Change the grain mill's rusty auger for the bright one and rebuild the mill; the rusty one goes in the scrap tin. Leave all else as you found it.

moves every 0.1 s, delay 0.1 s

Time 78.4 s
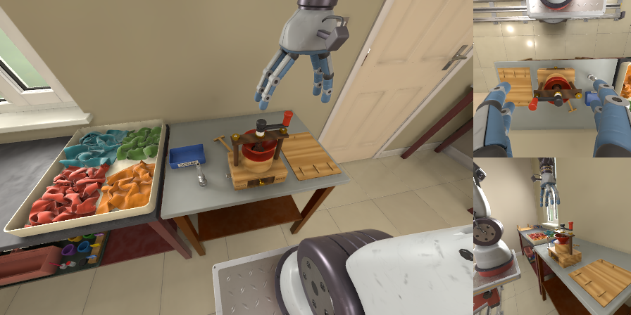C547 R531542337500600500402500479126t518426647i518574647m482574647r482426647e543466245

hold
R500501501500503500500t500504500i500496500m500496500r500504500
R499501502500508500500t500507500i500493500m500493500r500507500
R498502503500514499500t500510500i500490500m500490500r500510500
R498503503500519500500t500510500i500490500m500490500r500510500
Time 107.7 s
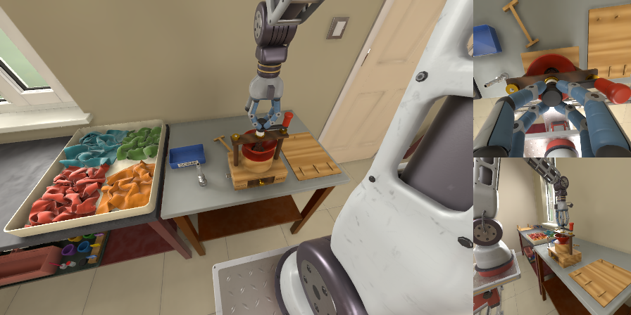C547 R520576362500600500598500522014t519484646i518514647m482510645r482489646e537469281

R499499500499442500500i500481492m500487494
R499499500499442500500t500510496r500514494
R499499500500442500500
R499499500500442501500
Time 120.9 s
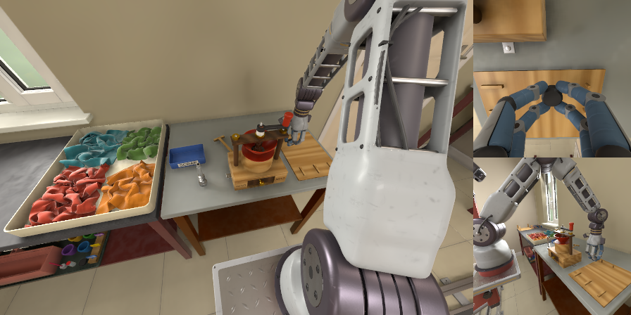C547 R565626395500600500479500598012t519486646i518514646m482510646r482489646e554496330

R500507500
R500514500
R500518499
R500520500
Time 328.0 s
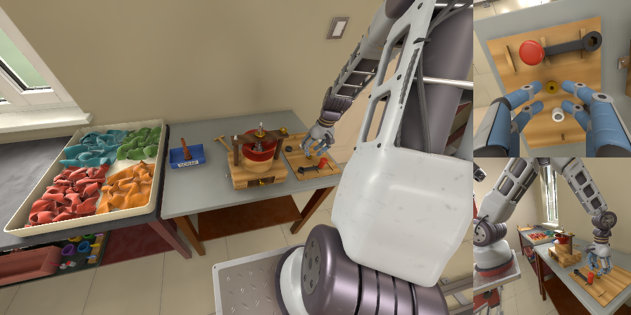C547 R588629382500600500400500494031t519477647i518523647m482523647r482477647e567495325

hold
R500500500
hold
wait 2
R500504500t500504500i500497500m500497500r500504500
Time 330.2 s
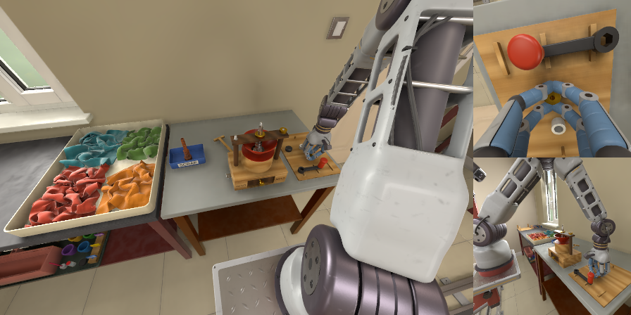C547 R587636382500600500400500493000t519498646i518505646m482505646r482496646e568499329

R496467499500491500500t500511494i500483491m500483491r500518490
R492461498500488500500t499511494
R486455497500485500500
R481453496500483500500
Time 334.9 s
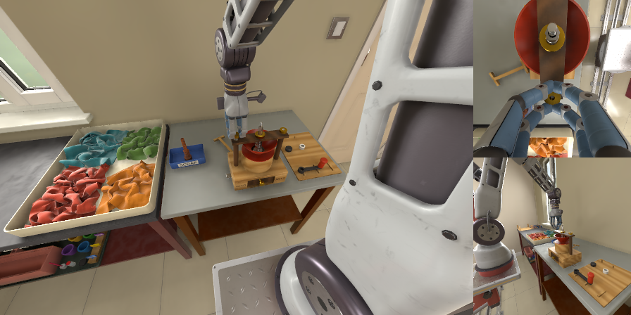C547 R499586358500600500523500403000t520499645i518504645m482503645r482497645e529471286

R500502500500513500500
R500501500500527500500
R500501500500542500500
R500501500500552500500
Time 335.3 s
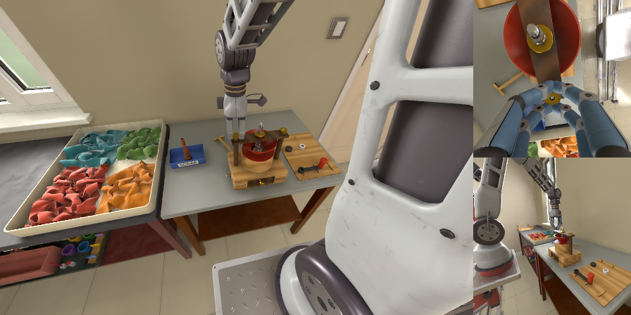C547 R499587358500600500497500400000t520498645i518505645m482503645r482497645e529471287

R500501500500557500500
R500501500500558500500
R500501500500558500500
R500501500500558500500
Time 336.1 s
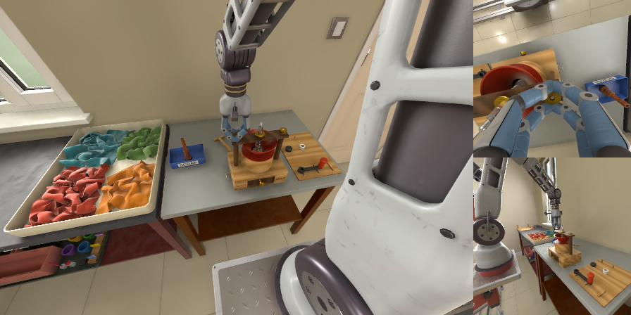C547 R499587358500600500401500511000t520498645i518504645m482503645r482498645e529471286

R500501500500558500500
R500501500500558500500
R500501500500558500500
R500501500500559500500
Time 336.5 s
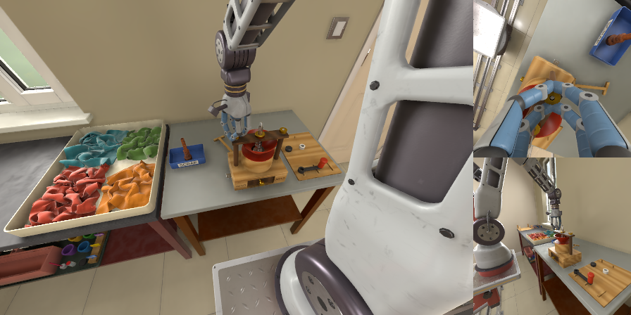C547 R499587358500600500450500586000t520498645i518504645m482503645r482497645e529471287

R500501500501559500500
R500501500501558500500
R500501500500558500500
R500501500500558500500
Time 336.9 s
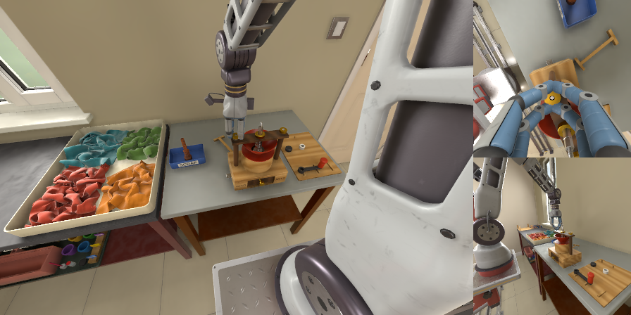C547 R499587358500600500521500598000t520498645i518505645m482503645r482497645e529471286

R500501500500558500500
R500501500500558499500
R500501500500558499500
R500501500500558500500
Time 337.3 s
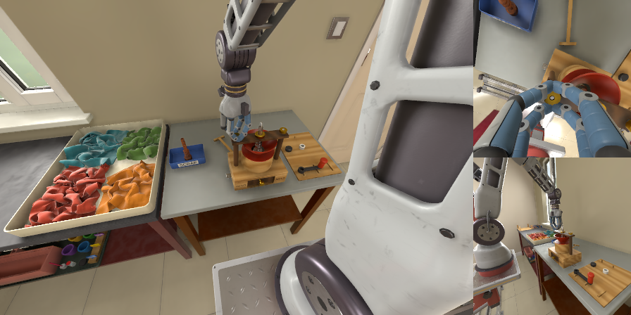C547 R499587358500600500586500550000t520498645i518504645m482503645r482497645e529471287

R500501500501558500500
R500501500500558500500
R500501500500558500500
R500500500500557500500
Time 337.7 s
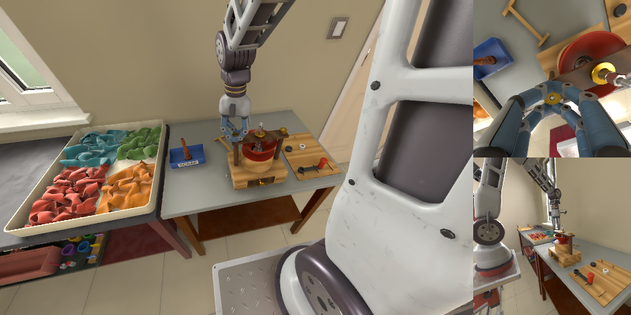C547 R499587358500600500595500470000t520498646i518504645m482503645r482497645e529471286

R500501500500550500500
R500501500500541500500
R500500500500525500500
hold
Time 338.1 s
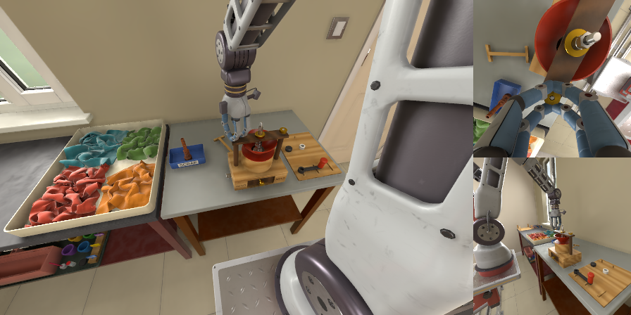C547 R499587358500600500557500417000t520498646i518504645m482503645r482497645e529471286

hold
hold
R500501500500498500500t499510495i500485492m500486493r500515492
R500501500500495500500t499501498i500495497m500496497r500504497
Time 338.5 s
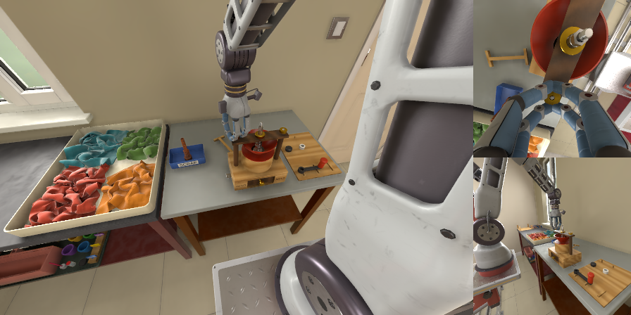C547 R499587358500600500554500416000t520498645i518504645m482503645r482497645e529471286

R500501500500489500500t499490501i500507501m500508501r500492501
R500500500500482500500t499486501i500511501m500513502r500488501
R500500500500466500500t499485502i500513502m500514503r500487502
R500499500500451500500t499491501i500510501m500511502r500489501
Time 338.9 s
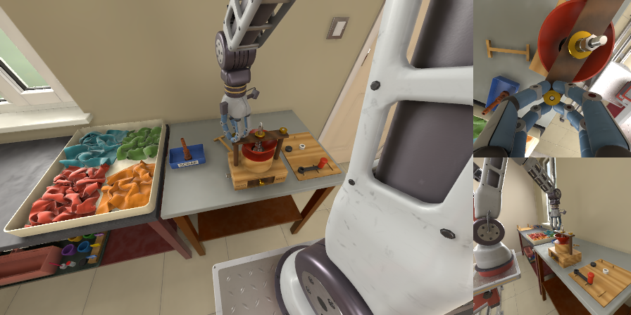C547 R499587358500600500570500428007t519488646i518511646m482511646r482489646e529471286

R500499500500444500500t500498500i500504500m500503500r500496500
R500498500500442500500t500501500i500499500r500499500
R500499500500442500500t500502500i500498500r500502500
R500499500500442500500m500499500
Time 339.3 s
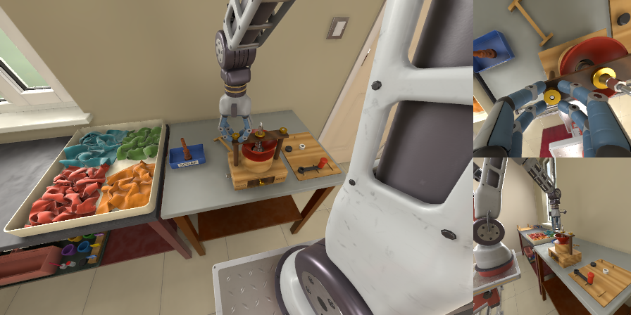C547 R499586358500600500600500501017t519483646i518517646m482517646r482483647e529471286

R500499500500442500500
R500499501500442500500
R500500501500442500500
R500500500499442500500
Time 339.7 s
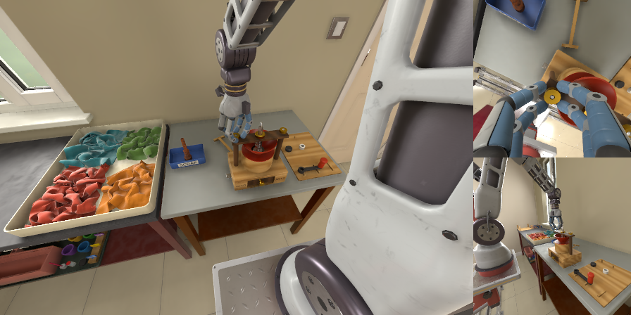C547 R499586358500600500567500575015t518484647i518516646m482516646r482485647e529471286

R500500499499442500500
R500500500500442500500
R500500500500442500500
R500499500500442500500
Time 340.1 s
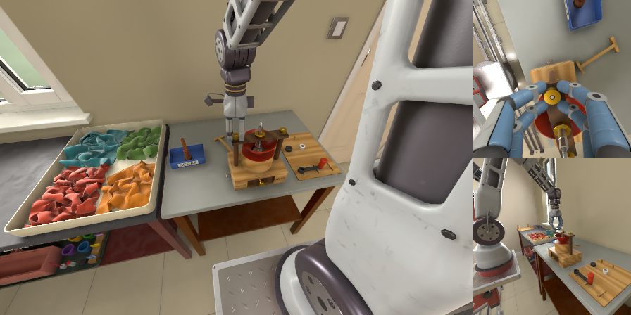C547 R499586358500600500479500598015t518484647i518516646m482516646r482485647e529471286

R500499500500442500500
R500500500500442500500
R500500500500443500500
R500500500500443500500
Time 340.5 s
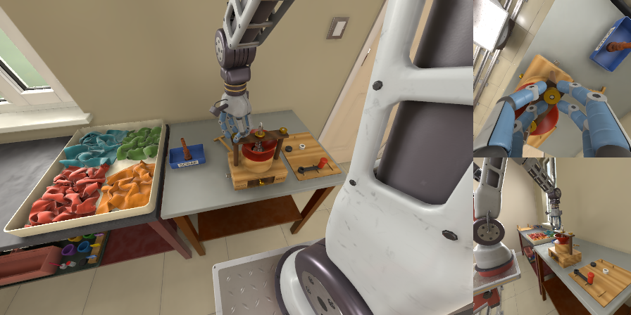C547 R499586358500600500414500550015t518484647i518516646m482516646r482485647e529471286

R500499500500442500500
R500500500499442500500
R500500500499442500500
R500500500500442500500
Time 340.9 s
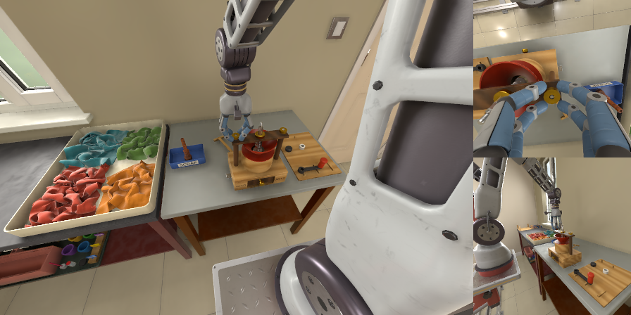C547 R499586358500600500402500480015t518484647i518516646m482516646r482485647e529471286

R500500500500442500500
R500500500500442500500
R500501500500442500500
R500501500500443500500
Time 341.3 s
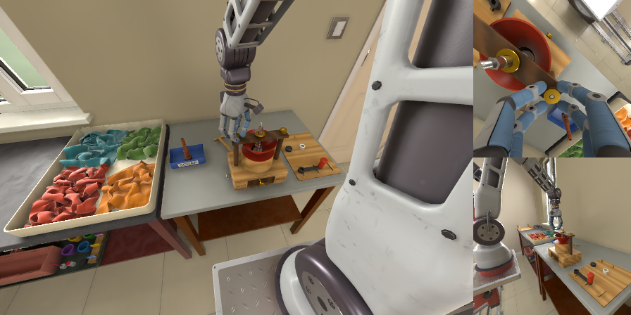C547 R499586358500600500449500414015t518484647i518516646m482516646r482485647e529471286

R500501500500445500500
R500501500500452500500
R500500500500470500500
hold
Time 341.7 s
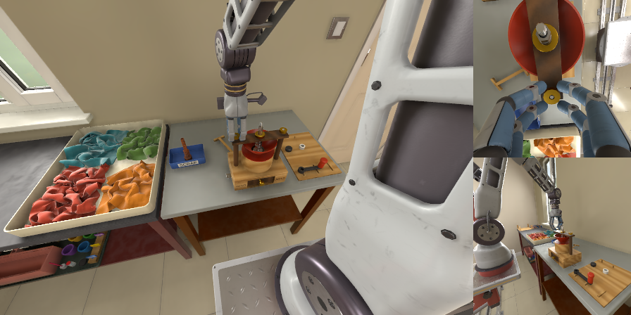C547 R499586358500600500519500402015t518484647i518516646m482516646r482485647e529471286

R500500500500498500500
hold
hold
R500500500500502500500t500502500i500499500m500499500r500502500
R500500500500505500500t500505500i500495500m500495500r500505500
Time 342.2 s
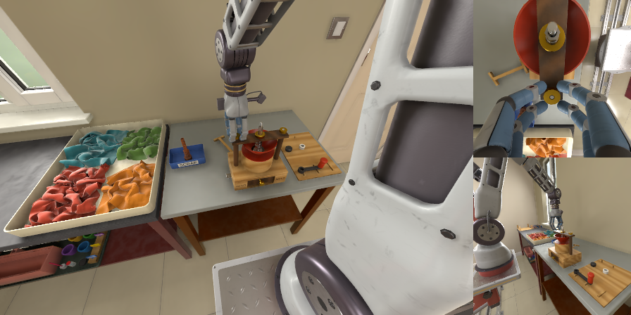C547 R499586358500600500523500403015t518484647i518516646m482516646r482485647e529471286

R500500500500511500500t500505500
R500500500500519500500t500505500i500495500m500495500r500505500
R500500500500534500500t500505500i500495500m500495500r500505500
R500500500500548500500t500500499i500495500m500495500r500505500
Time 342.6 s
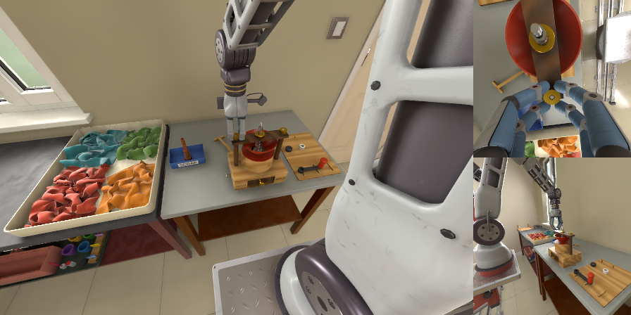C547 R499586358500600500502500400005t518490647i518510647m482511647r482490647e529471286

R500500500500556500500t500499500i500495500m500495500r500505500
R500500500500558500500t500502499i500499499m500499499r500502499
R500500500500558500500t500508498i500493496m500492496r500508496
R500500500500558500500t500513495i500486493m500485492r500515492
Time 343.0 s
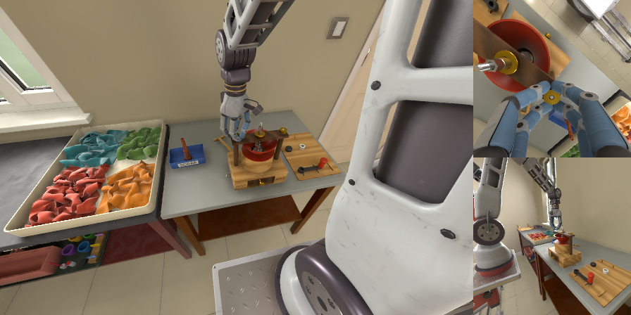C547 R499586358500600500430500428000t518491646i518506646m482508647r482494647e529471286

R500500500500558500500t500513494i500482490m500481490r500518490
R500500500500558499500t500512494i500483491
R500499500500558499500t500513494
R500499500501558500500r500517491
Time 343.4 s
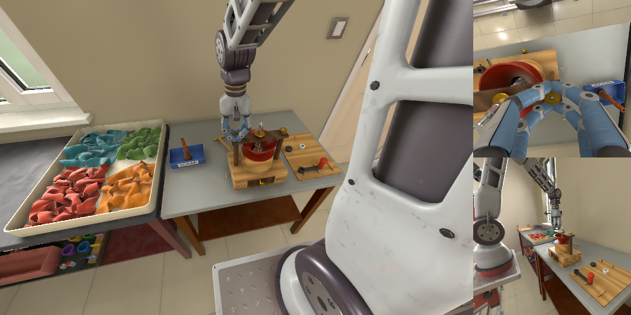C547 R499587358500600500400500504000t519494646i518505645m482507646r482495645e529471287

R500500500501558500500
R500500500500558500500m500482491
R500499500500558500500i500483491
R500499500500558500500
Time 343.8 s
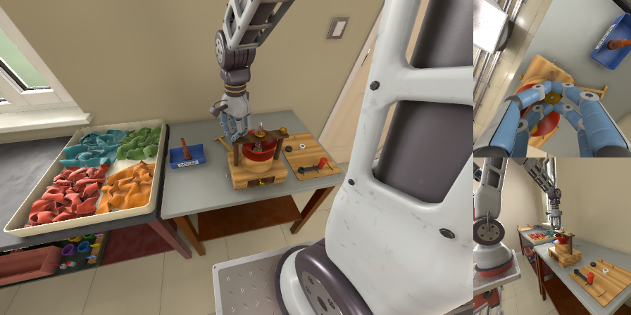C547 R499587358500600500444500583000t519494646i518505645m482507646r482496645e529471286

R500500500501558500500
R500500500501559500500
R500499500500558500500
R500500500500558500500
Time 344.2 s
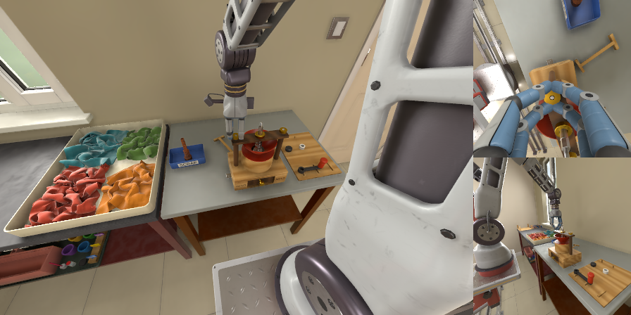C547 R499587358500600500514500599000t519494646i518505645m482507646r482495645e529471286

R500500500500558500500
R500499500500558500500
R500500500500558500500
R500500500501558500500
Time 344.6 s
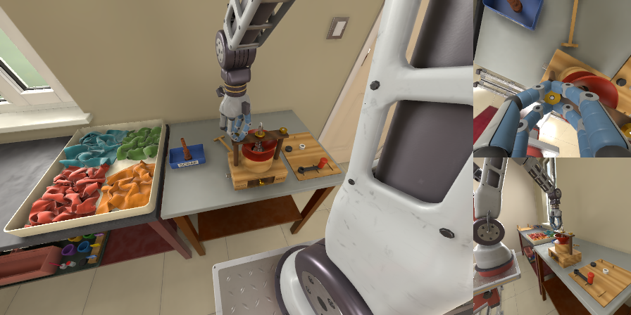C547 R499587358500600500588500548000t519494646i518505645m482506646r482495645e529471287

R500500500501558499500
R500500500500558500500
R500500500500558500500
R500500500500558500500
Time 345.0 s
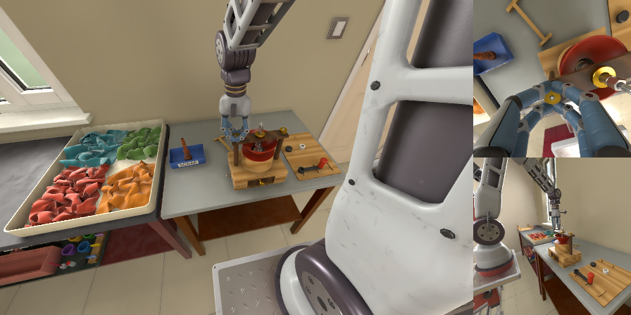C547 R499587358500600500597500477000t519494646i518505645m482506646r482495645e529471286

R500500500500555500500
R500500500500548500500
R500500500500530500500
hold
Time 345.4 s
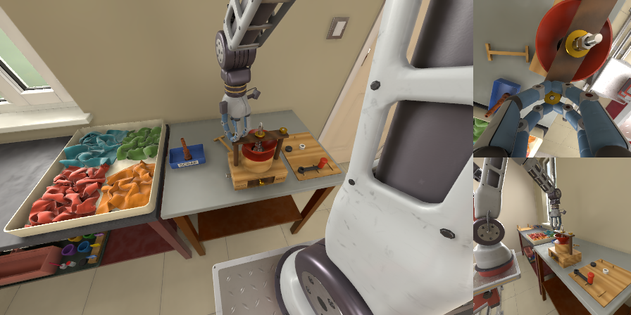C547 R499587358500600500555500417000t519494646i518505645m482506646r482495645e529471286

R500499500500502500500
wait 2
R500500500
hold
R500500500500499500500t499506498i500492497m500491497r500507497
R500500500500497500500t500499501i500502501m500501501r500498501
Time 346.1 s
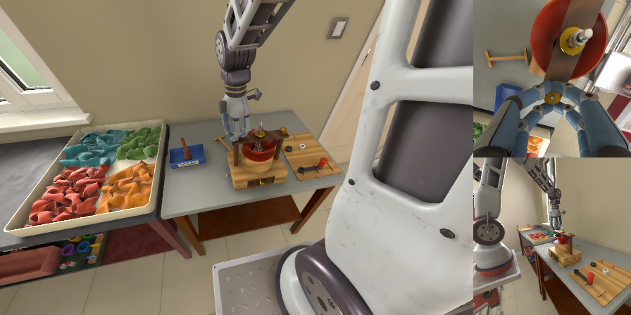C547 R499587358500600500554500416000t519494646i518505645m482506646r482495645e529471286

R500500500500493500500t500495501i500506501m500505501r500494501
R500500500500487500500t500492500i500509501m500508500r500491501
R500500500500474500500t500492500i500510501m500508500r500490501
R500499500500458500500i500508500r500492500
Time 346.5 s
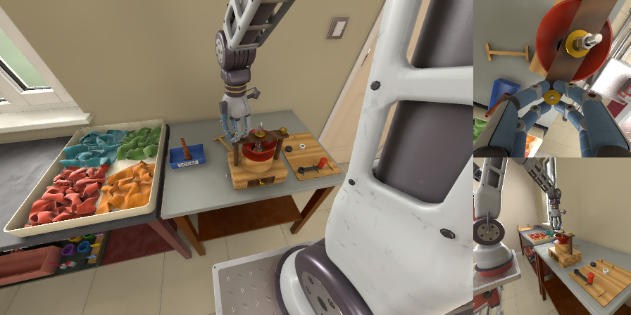C547 R499587358500600500570500429011t519486647i518513647m482513646r482487647e529471286

R500499500500447500500i500503500m500502500r500497500
R500499500500443500500
R500499500500442500500i500499500
R500499500500442500500
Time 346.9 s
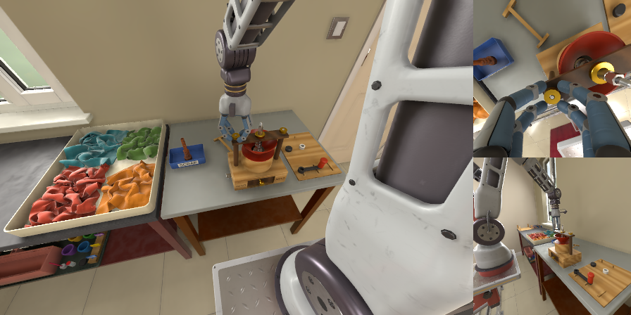C547 R499586358500600500599500490016t519484647i518516647m482515647r482484647e529471286

R500499500500442500500
R500500500499442500500
R500500500499442500500
R500500500500442500500
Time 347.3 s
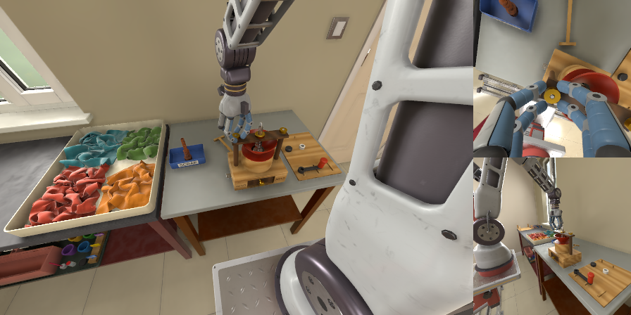C547 R499586358500600500574500567016t519484647i518516647m482515647r482484647e529471286

R500499500500442500500
R500500500500442500500
R500500500500442500500
R500500500500442500500
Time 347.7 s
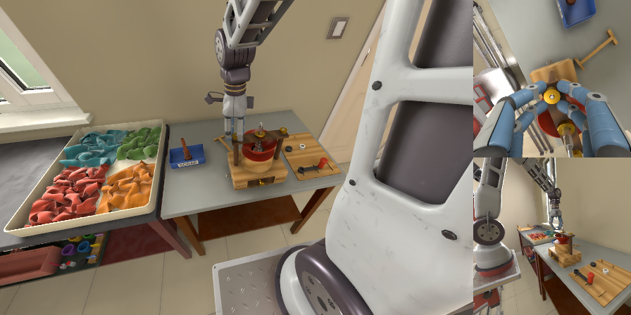C547 R499586358500600500490500599016t519484647i518516647m482515647r482484647e529471286

R500500500499442500500
R500500500499442500500
R500500500500442500500
R500500500500442500500
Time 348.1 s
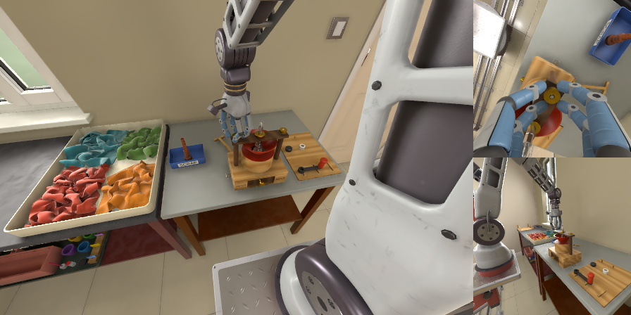C547 R499586358500600500426500567016t519484647i518516647m482515647r482484647e529471286

R500500500500442500500
R500500500500442500500
R500500500500442500500
R500500500499442500500
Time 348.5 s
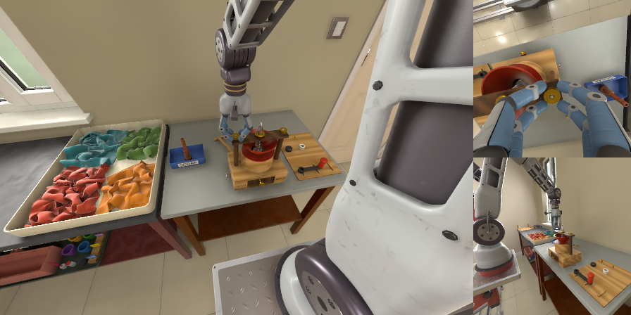C547 R499586358500600500402500480016t519484647i518516647m482515647r482484647e529471286

R500500500499442500500
R500501500500442500500
R500501500500442500500
R500501500500442500500
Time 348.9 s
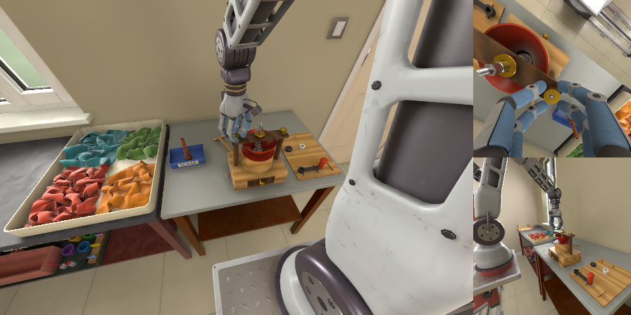C547 R499586358500600500440500420016t519484647i518516647m482515647r482484647e529471286

R500501500500444500500
R500501500500448500500
R500501500500461500500
R500500500500480500500
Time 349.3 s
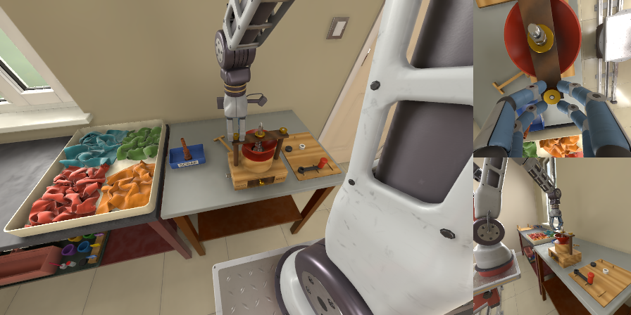C547 R499587358500600500518500402016t519484647i518516647m482515647r482484647e529471286

hold
hold
hold
R500500500500502500500t500505500i500497500m500497500r500504500
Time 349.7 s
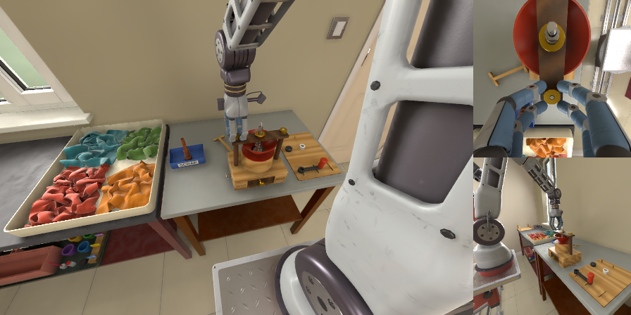C547 R499586358500600500523500403016t519484647i518516647m482515647r482484647e529471286

R500500500500505500500t500506500i500495500m500495500r500505500
R500500500500511500500t500506500i500495500r500506500
R500500500500518500500t500506500i500495500m500495500r500506500
R500500500500534500500t500506500i500495500m500495500r500506500
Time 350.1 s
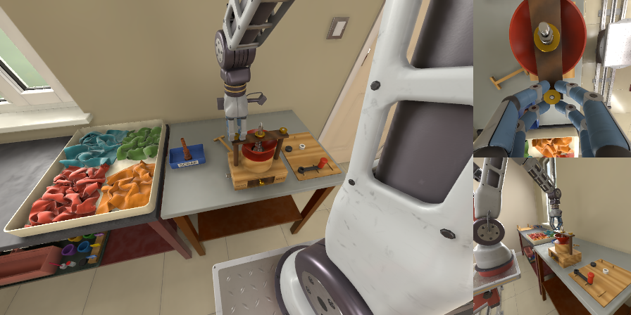C547 R499586358500600500508500400004t519491647i518511647m482511647r482490647e529471286

R500500500500549500500i500495500m500495500r500506500
R500500500500556500500i500495500m500495500
R500501500500558500500t499507497i500493497m500493497r500507497
R500501500500558500500t499512494i500486493m500486493r500514493
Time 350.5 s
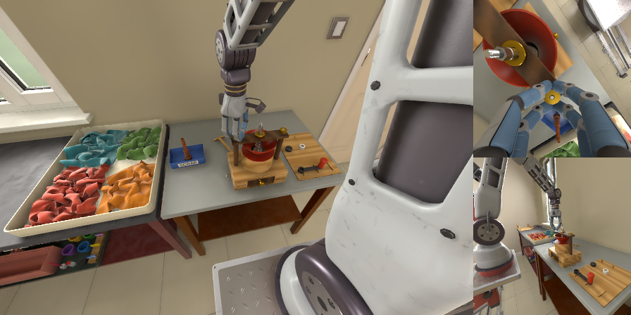C547 R499586358500600500438500422000t519493648i518507647m482508647r482494647e529471286

R500501500500558500500t499516491i500481489m500480488r500520488
R500500500500558500500
R500500500500558500500t500515492i500481490m500481490
R500499499500558500500r500516491
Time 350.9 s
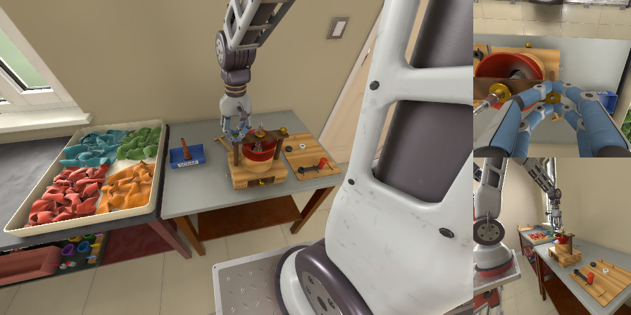C547 R499587358500600500401500483000t519495647i518506646m482505645r482498645e529471287

R500499499500558500500
R500500499500558500500
R500500499500558500500
R500499500500558499500
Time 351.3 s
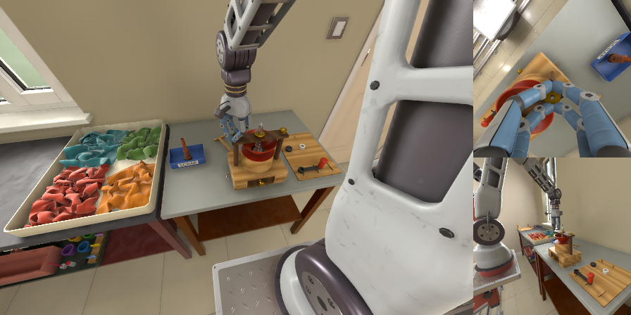C547 R499587358500600500421500562000t519495647i518506646m482505645r482498645e529471287

R499499500500558499500
R499500500501558500500
R500500500501558500500
R500499500500558500500
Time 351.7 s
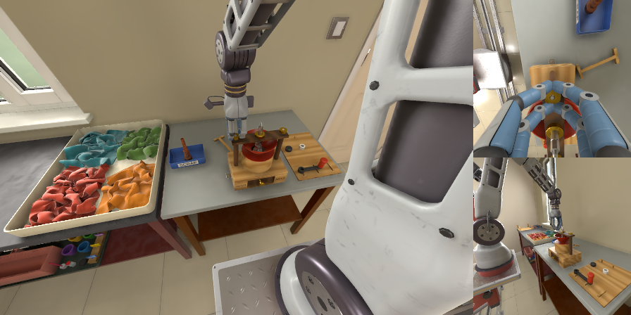C547 R499587358500600500493500600000t519495647i518506646m482505646r482498645e529471287

R500500500500558500500
R499500500501558500500
R499500500501558500500
R500500500500558500500
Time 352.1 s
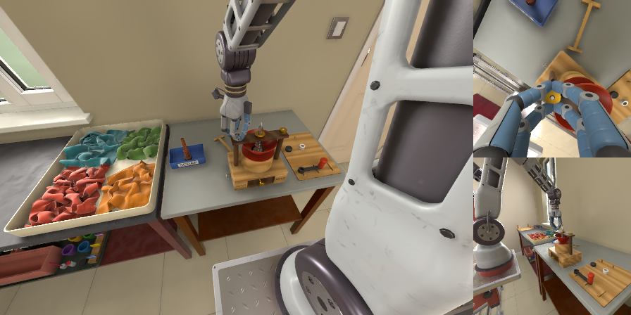C547 R499587358500600500569500572000t519495647i518506646m482505646r482498645e529471287

R500500500500558500500
R500500500500558500500
R500500500500558500500
R500500500500558500500
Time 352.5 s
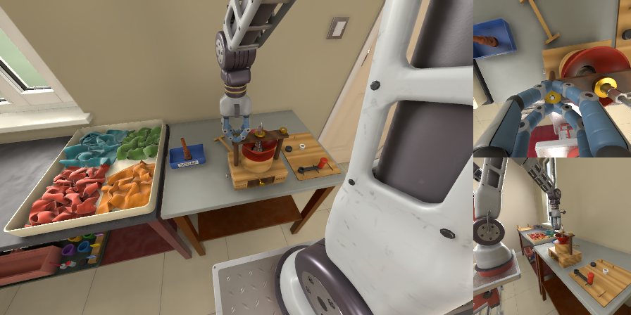C547 R499587358500600500600500498000t519495647i518506646m482505646r482498645e529471286

R500500500500558500500
R500500500500555500500
R500500500500548500500
R500500500500530499500t499513494i500484492m500485493r500513494
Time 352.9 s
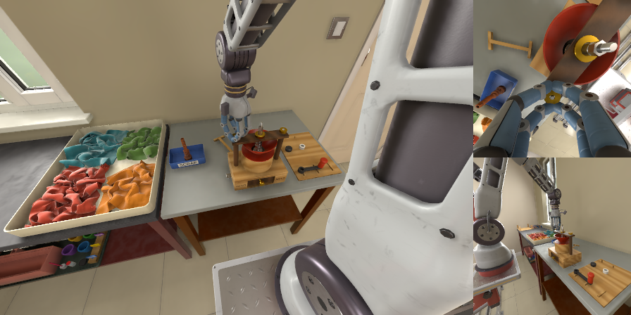C547 R499587358500600500562500422000t519495647i518506646m482505646r482498645e529471286

Rt499511495i500487494m500488494r500510495
R501500500500502500500
hold
Ri500487494r500510495
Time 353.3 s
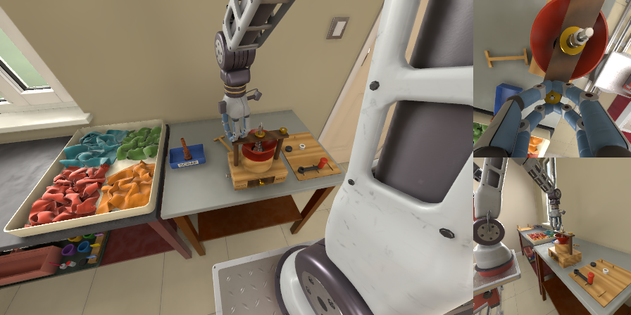C547 R499587358500600500554500416000t519495647i518506646m482504645r482498645e529471287

R500500500500498500500t499506496i500492496m500494496r500504497
R500500500500495500500t499497499i500502499m500504500r500494500
R500500500500489500500t499491499i500509500m500510501r500487501
R500499500500481500500t499490500i500510501m500512502r500486502
